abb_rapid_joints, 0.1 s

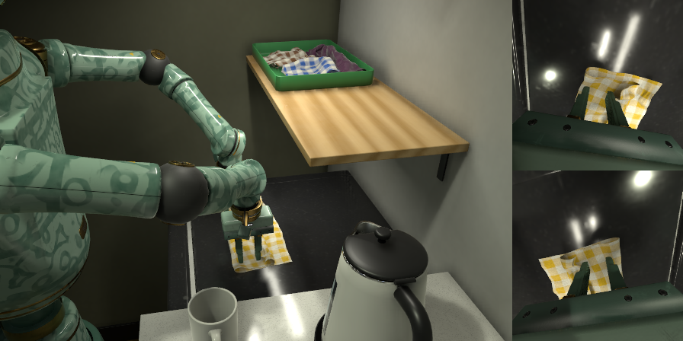R joints 79 0 -110 60 -117 76 134, 490 8 14, 2 0 -100, -100 1 -2, 30. L joints 83 32 -114 84 100 -68 -15, 486 196 14, 4 0 -100, 100 -1 4, 30. Torso joints 406. Base. Camera 348 -768 679, 18 86 -48, 98 -21 -1
T_ROB_R: MoveAbsJ [78.8,0.1,-110.0,60.4,-117.0,76.3,133.6], vmax, fine, tool0;
T_ROB_R: g_MoveTo 30.2;
T_ROB_L: MoveAbsJ [83.3,32.0,-114.3,84.0,99.7,-68.2,-14.7], vmax, fine, tool0;
T_ROB_L: g_MoveTo 30.0;
Set_torso [405.8];
Set_base [0.0,0.0,0.0];

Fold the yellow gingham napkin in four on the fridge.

T_ROB_R: MoveAbsJ [78.4,-0.8,-109.8,57.5,-116.3,76.1,131.5], vmax, fine, tool0;
T_ROB_R: g_MoveTo 37.2;
T_ROB_L: MoveAbsJ [82.9,31.2,-113.7,81.7,100.5,-68.3,-16.2], vmax, fine, tool0;
T_ROB_L: g_MoveTo 37.1;
Set_base [0.2,0.0,0.0];
